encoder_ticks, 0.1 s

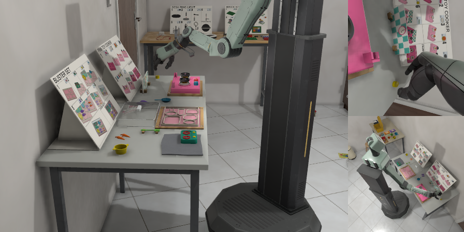R joints 91 28 72 37 -65 -102, 176 -700 74, -8 -59 -80, 99 -13 0, 31, tips 19 21 149, 20 91 150, 8 52 90, -13 49 79. Torso joints 679. Base. Camera 1319 1229 601, -50 -79 -35, -84 54 -1
3083,2362,2868,2468,1309,891,31,19,21,149,20,91,150,8,52,90,-13,49,79,679,0,0,2048

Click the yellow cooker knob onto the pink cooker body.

3069,2406,2774,2454,1390,906,31,20,21,149,20,91,150,8,52,90,-13,49,79,679,0,0,2048
